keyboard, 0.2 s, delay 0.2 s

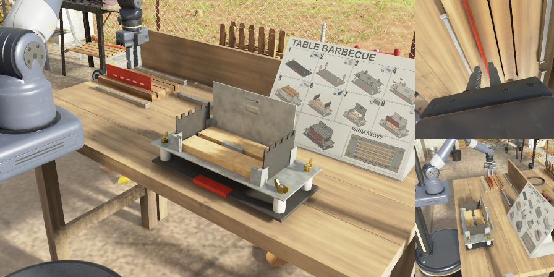R -252 473 1515, 0 100 0, 63 0 78, 19. Base. Camera 582, 1 45 89, 100 -2 0

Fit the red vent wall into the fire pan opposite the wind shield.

> f16 x3
